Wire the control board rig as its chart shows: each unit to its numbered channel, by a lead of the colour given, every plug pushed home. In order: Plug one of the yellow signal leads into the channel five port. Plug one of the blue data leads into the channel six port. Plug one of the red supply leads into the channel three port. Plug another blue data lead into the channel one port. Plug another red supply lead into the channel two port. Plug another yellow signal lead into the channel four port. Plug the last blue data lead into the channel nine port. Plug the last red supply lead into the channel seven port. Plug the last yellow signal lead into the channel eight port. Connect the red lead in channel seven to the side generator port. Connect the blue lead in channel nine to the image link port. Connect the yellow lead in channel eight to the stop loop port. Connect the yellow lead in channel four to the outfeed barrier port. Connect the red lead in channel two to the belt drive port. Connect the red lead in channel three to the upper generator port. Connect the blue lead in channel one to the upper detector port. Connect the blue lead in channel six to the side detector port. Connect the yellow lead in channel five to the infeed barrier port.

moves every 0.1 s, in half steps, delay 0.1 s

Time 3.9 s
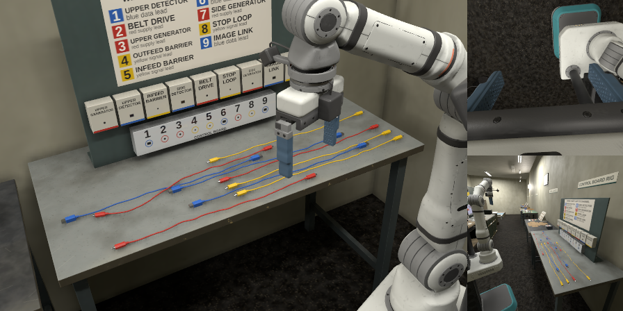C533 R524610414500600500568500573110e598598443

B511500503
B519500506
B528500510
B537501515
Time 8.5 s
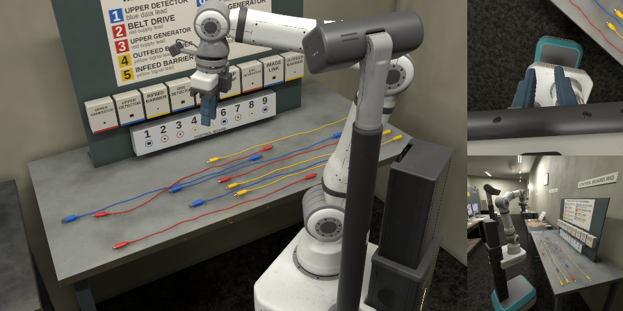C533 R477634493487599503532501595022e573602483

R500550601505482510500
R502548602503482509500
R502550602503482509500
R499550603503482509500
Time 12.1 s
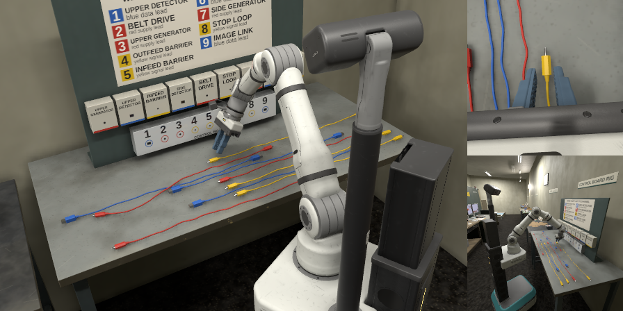C533 R469727605456587476452500588022e523624548

R488528492
R491520495
R495510496
R498502499
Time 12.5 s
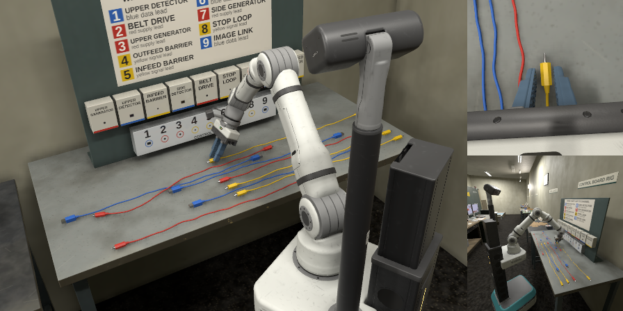C533 R466733604456587476453500588022e521626550

hold
hold
hold
R500502500
R500504500
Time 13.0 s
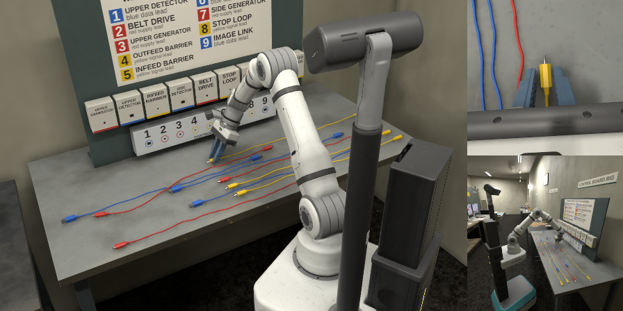C533 R466733604456587476453500588022e520626550

R500504500
R501504498
R501504498
R500504500
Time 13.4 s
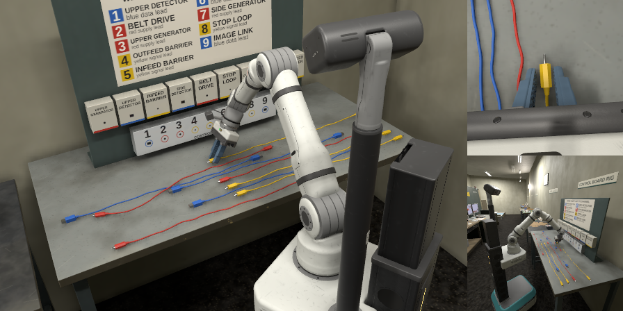C533 R466734604456587476453500588022e520626550

R500506500
R500500500
hold
hold
hold
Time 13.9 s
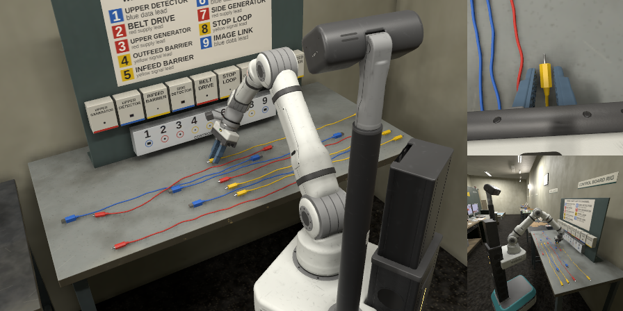C533 R466734604456587476453500588022e520626550

hold
hold
R500500500500500500478
hold
R500498500
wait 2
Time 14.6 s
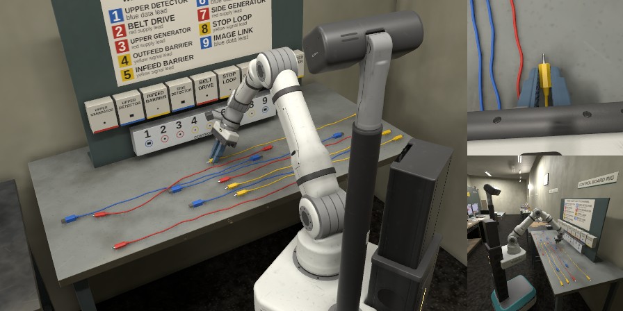C533 R466734604456587476453500588014e520626550

hold
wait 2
R503480503
R504462506500504500500
R506460508500514500500
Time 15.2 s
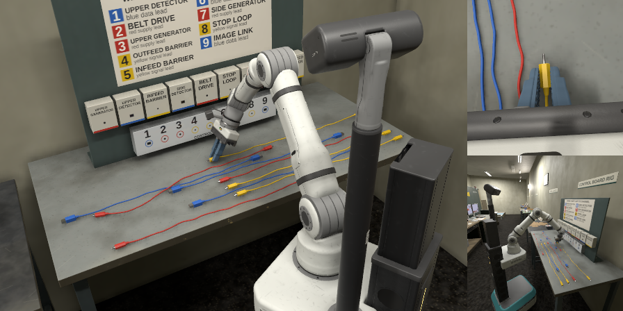C533 R466732604456587476453500588013e521626550

R504472508500524500500
R501480509500532500500
R501480509500536500500
R503480509500538500500
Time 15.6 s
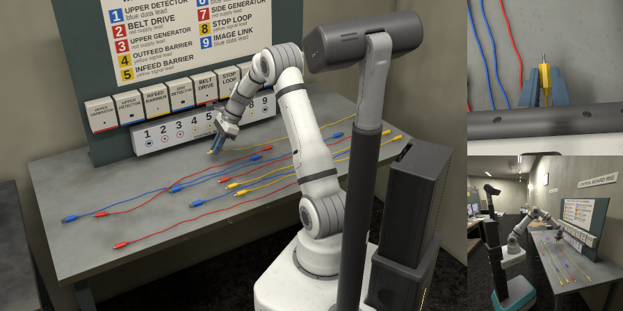C533 R467726606452587485470500595013e523622546

R504480512500538500500
R504478512500538500500
R504480512500538500500
R506480513500540500500
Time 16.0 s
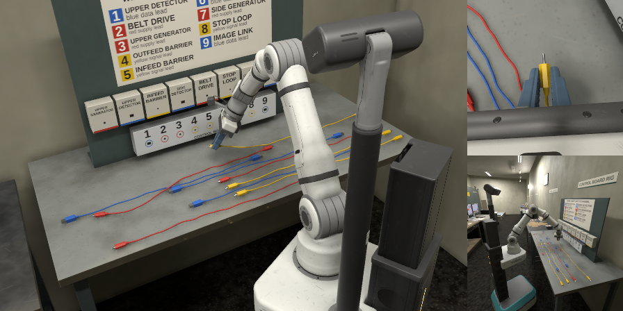C533 R468722608450586498497500600013e525617540

R508482513500540500500
R509482516500538500500
R509486518500538500500
R508488520500538500500
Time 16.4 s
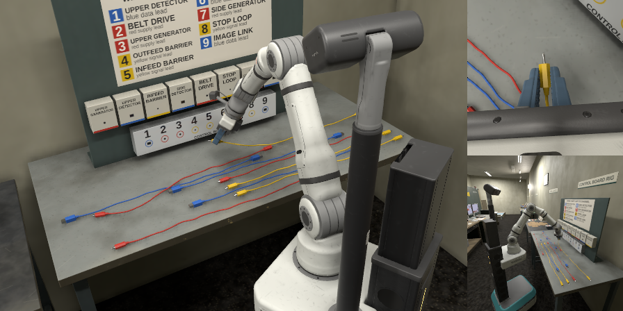C533 R469718612451586512525500597013e527614535

R508492522500538500500
R506496525500538500500
R504498527500538500500
R500500525501540498500
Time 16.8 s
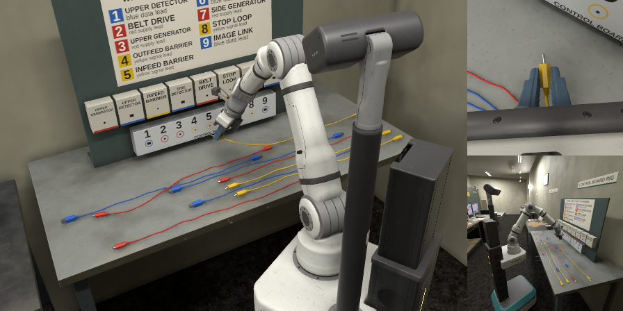C533 R471717616456586525550501587013e527612533

R499502523501540498500
R497504522500538500500
R499504523500538500500
R497502522500538500500
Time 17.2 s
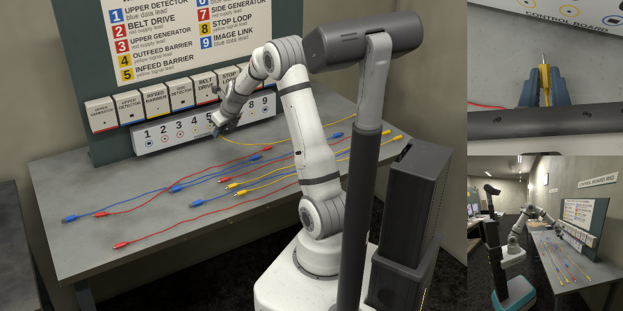C533 R470717621465586536572500569013e524612532

R495504522500538500500
R494506525500532500500
R492508529500526500500
R489508532500516500500
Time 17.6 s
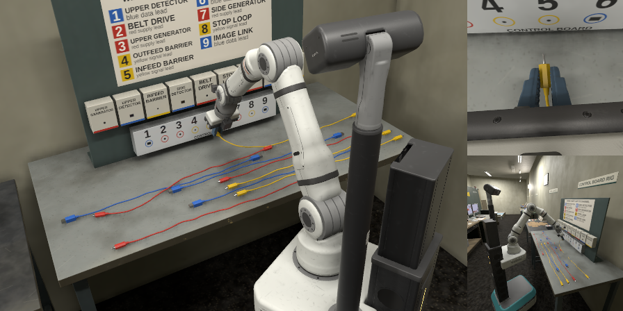C533 R469718626475587543586500550013e521614534

R487510532
R489506521
hold
hold
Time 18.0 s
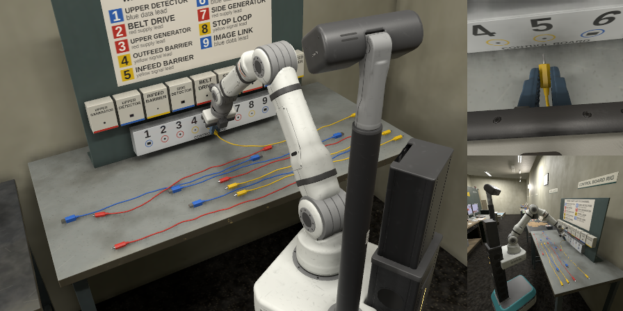C533 R467720632477587544589500546013e518618538

hold
hold
R501498503
R500498506498500499500
R499498510496500499500
